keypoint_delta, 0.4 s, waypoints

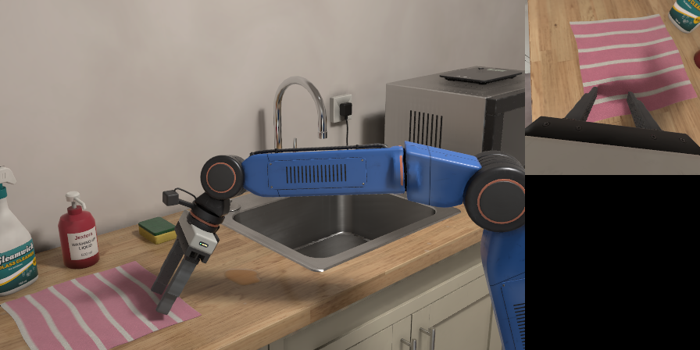R -220 587 1036, -51 85 -15, -28 0 96, 71. Camera 1524, -1 31 95, 100 4 0

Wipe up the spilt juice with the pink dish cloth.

R500512500
